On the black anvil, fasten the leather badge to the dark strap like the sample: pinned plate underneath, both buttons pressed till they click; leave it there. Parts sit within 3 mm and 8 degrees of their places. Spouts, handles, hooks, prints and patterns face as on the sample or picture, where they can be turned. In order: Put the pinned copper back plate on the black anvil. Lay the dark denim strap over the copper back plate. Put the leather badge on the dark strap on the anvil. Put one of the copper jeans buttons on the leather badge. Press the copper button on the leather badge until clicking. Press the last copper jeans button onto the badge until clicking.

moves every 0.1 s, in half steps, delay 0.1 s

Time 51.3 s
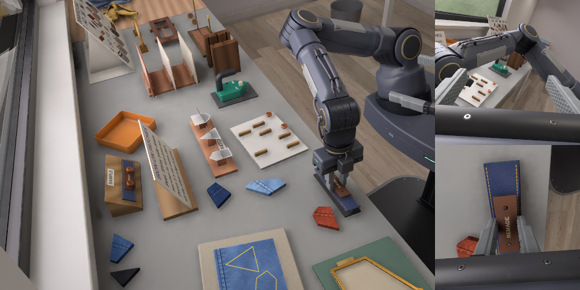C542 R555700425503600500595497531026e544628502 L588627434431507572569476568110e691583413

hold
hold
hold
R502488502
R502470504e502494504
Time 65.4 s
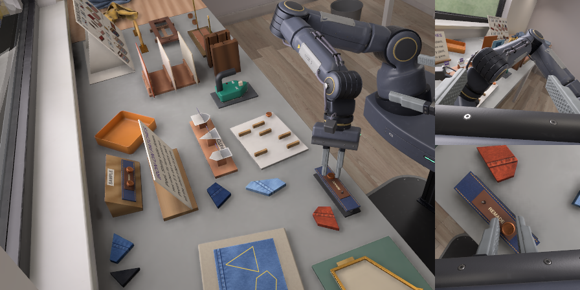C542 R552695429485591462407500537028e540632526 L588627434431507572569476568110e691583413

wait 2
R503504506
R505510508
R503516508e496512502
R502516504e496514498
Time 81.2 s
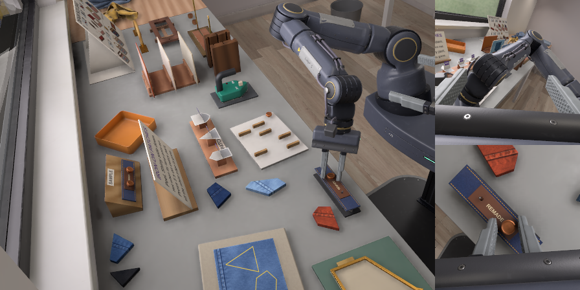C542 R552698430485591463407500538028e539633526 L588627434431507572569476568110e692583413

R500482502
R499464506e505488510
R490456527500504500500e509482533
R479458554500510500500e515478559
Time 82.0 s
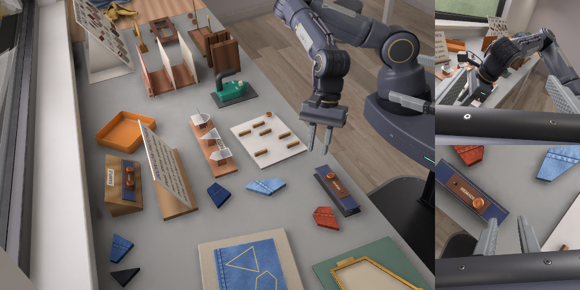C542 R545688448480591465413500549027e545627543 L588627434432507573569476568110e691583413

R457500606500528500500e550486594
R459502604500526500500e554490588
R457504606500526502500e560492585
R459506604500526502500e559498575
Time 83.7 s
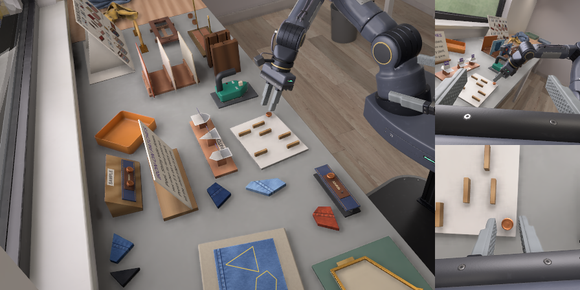C542 R519696510464591479449500586030e579627589 L588627434431507572569476568110e691583413

R502516498
R502532496
R502534498
R502528500e490520505
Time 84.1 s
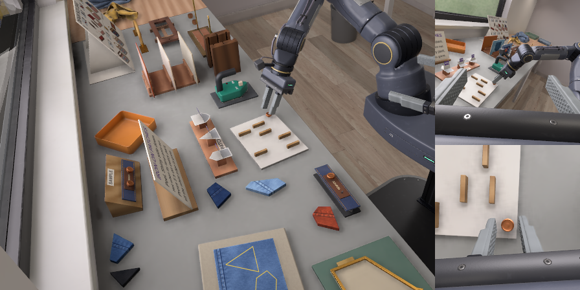C542 R519700510465591479449500586030e578628589 L588627434431507572569476568110e691583413

R502514500
hold
hold
R502498500500500500470
hold
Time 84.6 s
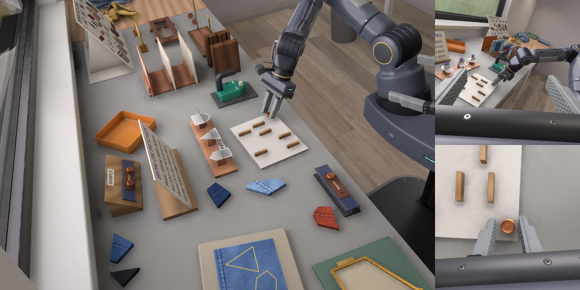C542 R519703510464591479449500586030e576631589 L588627434431507572569476568110e691583413

hold
hold
hold
hold
R502494500
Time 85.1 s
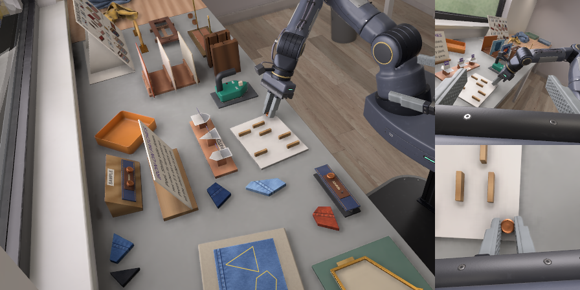C542 R519703510465591479449500586018e576631589 L588627434431507572569476568110e691583413

R500480500
R502466498
R510456479500496500500
R522452454500490500500
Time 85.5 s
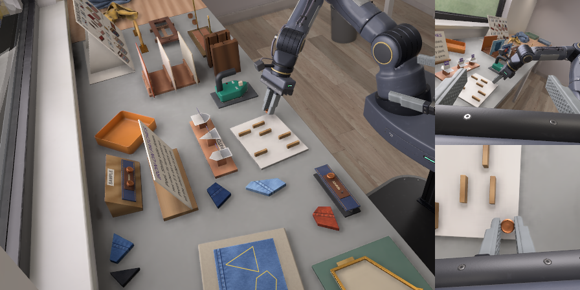C542 R519699509465591479449500586018e577629589 L588627434431507572569476568110e691583413

R532458427500480500500e469486471
R540468406500470500500e453494462
R543476396500464500500e444498455
R543482398500464500500e441502449
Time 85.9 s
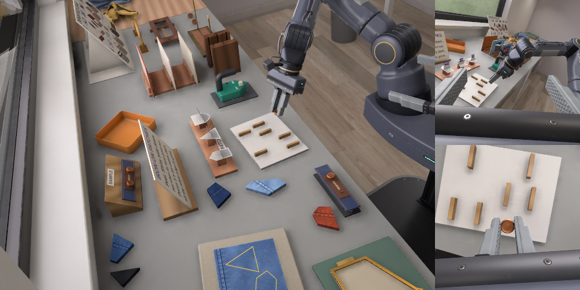C542 R526691494468591474436500577018e572625583 L588627434431507572569476568110e691583413

R545486396498464500500e439508443
R547490394498462500500e436510435
R545492396500462500500e438510427
R545494398500464500500e439516421
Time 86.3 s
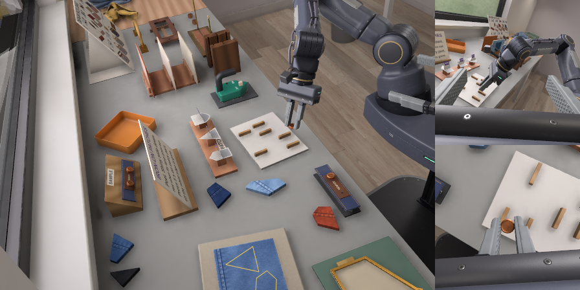C542 R535689472476591466418500558018e559626571 L588627434431507572569476568110e691583413

R545496396500462500500
R545498398498464500500
R545500398498464500500
R547502398498464500500e458526403
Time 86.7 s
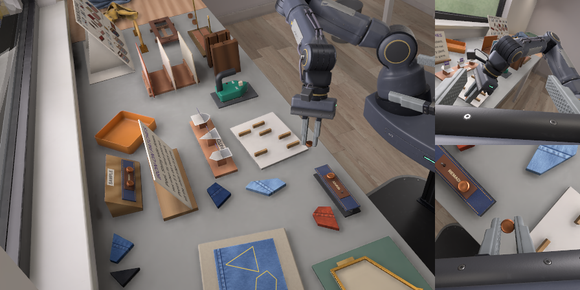C542 R544689451486591461406500535018e547629554 L588627434431507572569476568110e691583413

R546504400500462500500e461534399
R544506402500464500500e469532398
R537508415498474500500e482522411
R532512431498484500500e490518429
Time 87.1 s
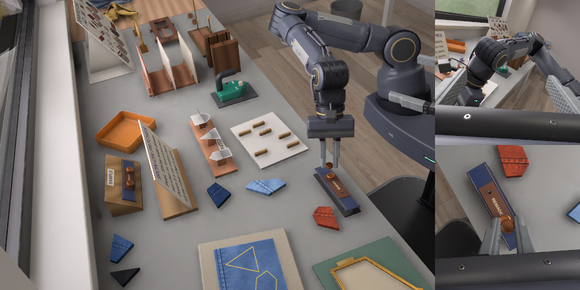C542 R552690430496591459400500510018e539635533 L588627434431507572569476568110e691583413

R524514454498490500500
R514512475
R505506490
hold
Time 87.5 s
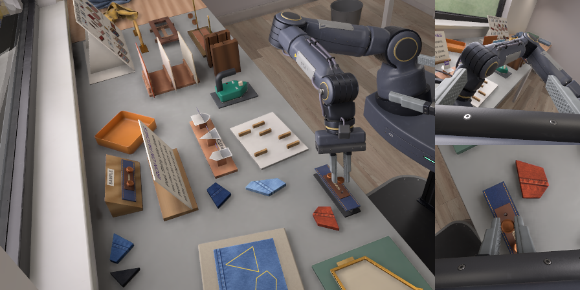C542 R556693421499591459400500504018e538637522 L588628434431507572569476568110e691583413

hold
hold
R503502488
R506508477
R506514479
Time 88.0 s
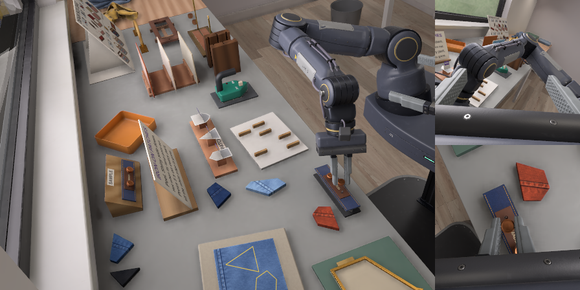C542 R556693419499591458400500504018e538638520 L588627434431507572569476568110e691583413

R503516490
R502516498
R502514500
R502514502
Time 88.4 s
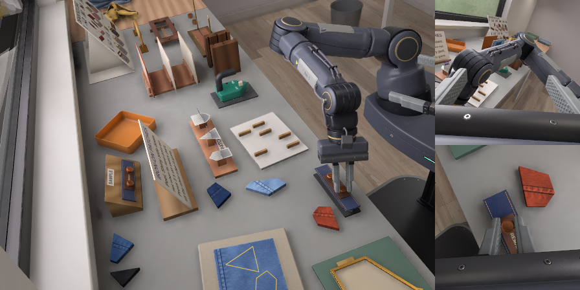C542 R557697417499591458400500504018e538639517 L588628434431507572569476568110e691583413

R500514502
R500518502
R500524502e496518496
R498530502e496522494
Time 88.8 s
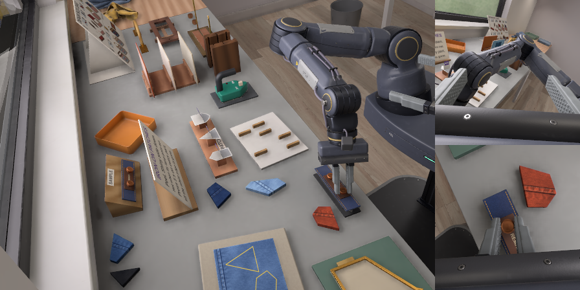C542 R557698417498590457400500504018e537640517 L588627434431507572569476568110e691583413

R498536502504500500500
R498540502
R498544500
hold
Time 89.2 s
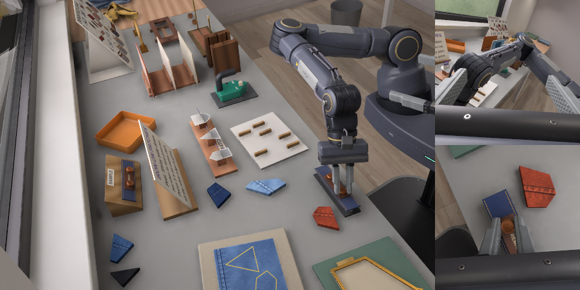C542 R557698417498590456400499503018e537641517 L588627434431507572569476568110e691582413

hold
hold
R500526502
R500512502
R502504502
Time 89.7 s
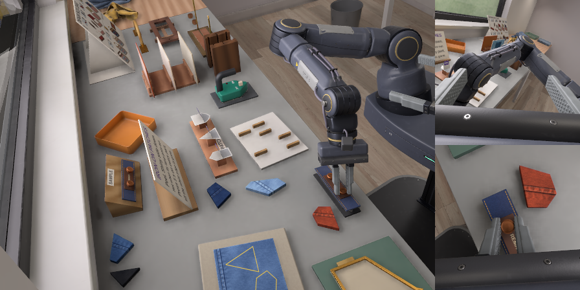C542 R557698417498590457400499503018e537641517 L588628434431507572569476568110e691583413

R502500502
R502496502
R502494502
hold
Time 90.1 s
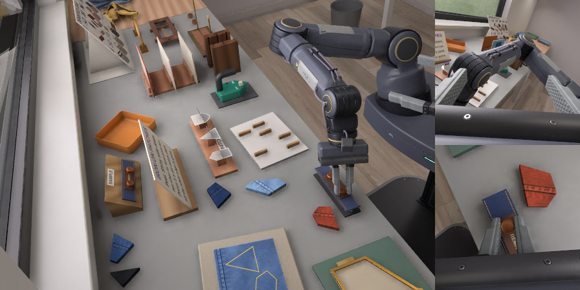C542 R557698417498591459400500504018e538640517 L588627434431507572569476568110e691583413

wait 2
R500500502
R500502502
R500504502
hold
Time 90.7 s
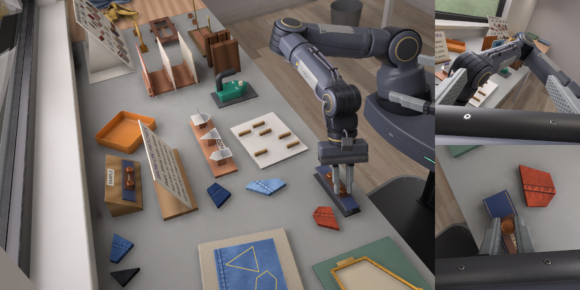C542 R557698417498591459400500504018e538640517 L588627434431507572569476568110e691583413

hold
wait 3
R502502502
hold
hold
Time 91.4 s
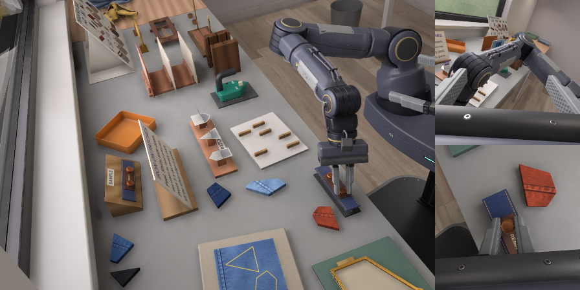C542 R557698417498591458400500504018e538640517 L588627434431507572569476568110e691583413

R500502502500500500510
hold
hold
hold
R502498500
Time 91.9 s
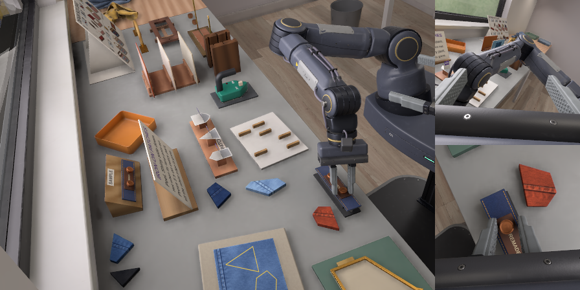C542 R557699417498591458400500504028e537640517 L588627434431507572569476568110e691583413

R502482500
R502460502500500500527e504488500
R505430508e507474507
R509408515500500500528e513458513
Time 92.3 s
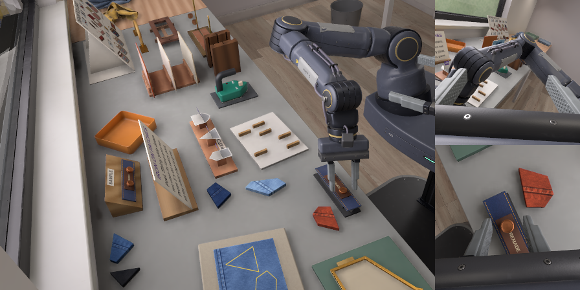C542 R557693417498591459400500504049e538638517 L588628434431507572569476568110e691583413

R521398530e516448527
R530404548e519450538
R533422555
R533442553
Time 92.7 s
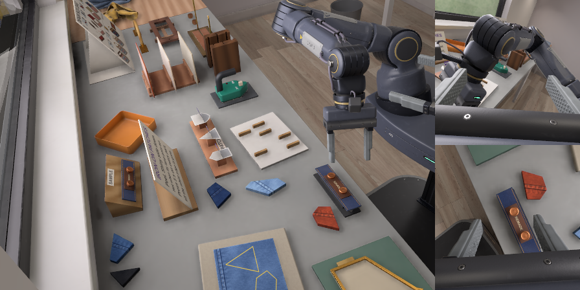C542 R561674424498591458400500504070e541629522 L588628434431507573569476568110e691583413

R526462542
R517476529
R509488515
hold
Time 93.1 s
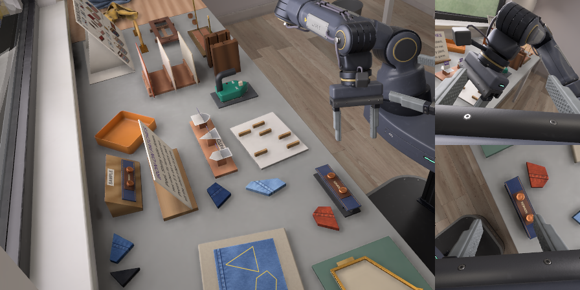C542 R566666432498591458400500504070e544623530 L588627434431507573569476568110e692583413

hold
hold
hold
hold
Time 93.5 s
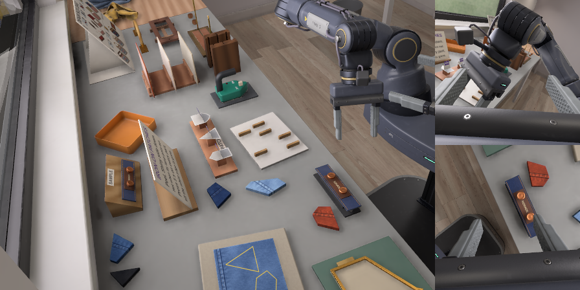C542 R566666432498591459400500504070e544623531 L588627434431507572569476568110e691583413

hold
hold
hold
hold
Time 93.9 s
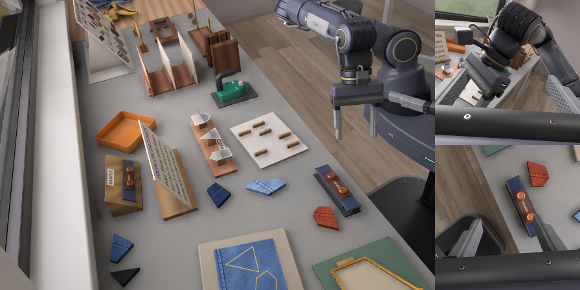C542 R566666432498591459400500504070e544623531 L588627434431507572569476568110e692583413

done
